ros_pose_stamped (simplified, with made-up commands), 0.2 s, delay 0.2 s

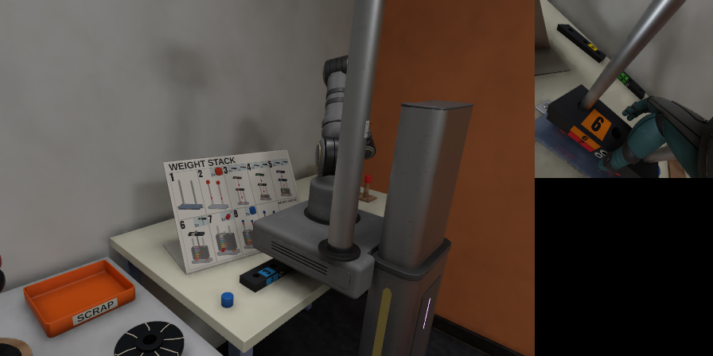R 262 -318 91, 0 6 -100, 100 -6 -1, 74, tips 13 -3 104, 18 83 106, 4 84 106. Base. Camera -386 759 515, 64 -71 -30, -73 -68 5
pose: {position: {x: 0.2617, y: -0.3175, z: 0.0912}, orientation: {x: -0.729, y: -0.684, z: -0.020, w: 0.024}}
gripper: {position: 0.0744}
thumb: {thumb_x: 0.0129, thumb_y: -0.0033, thumb_z: 0.1045}
index: {index_x: 0.0178, index_y: 0.0834, index_z: 0.1057}
middle: {middle_x: 0.0036, middle_y: 0.0840, middle_z: 0.1057}
base: {forward: 0.0000, left: 0.0000, turn_left: 0.000}

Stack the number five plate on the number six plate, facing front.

pose: {position: {x: 0.2877, y: -0.3036, z: 0.1779}, orientation: {x: -0.700, y: -0.713, z: -0.024, w: 0.017}}
gripper: {position: 0.0806}
thumb: {thumb_x: 0.0129, thumb_y: -0.0083, thumb_z: 0.1041}
index: {index_x: 0.0177, index_y: 0.0863, index_z: 0.1052}
middle: {middle_x: 0.0036, middle_y: 0.0870, middle_z: 0.1051}
base: {forward: -0.0001, left: 0.0000, turn_left: 0.000}
